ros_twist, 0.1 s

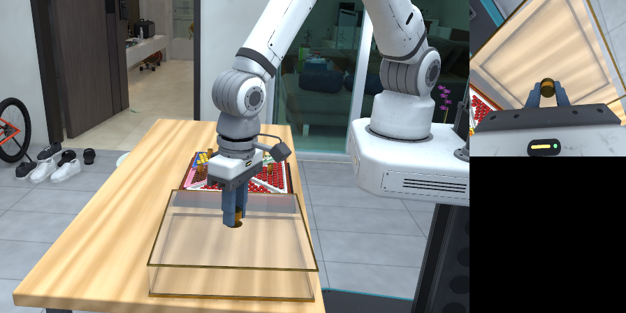R 414 419 81, 0 0 -100, 39 92 0, 27. Camera 313 1089 460, 14 -92 -36, -99 -17 3

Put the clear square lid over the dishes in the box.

twist: {linear: {x: 0.002, y: -0.014, z: 0.103}, angular: {x: 0.00, y: 0.00, z: 0.00}}
gripper: {position: 0.001}
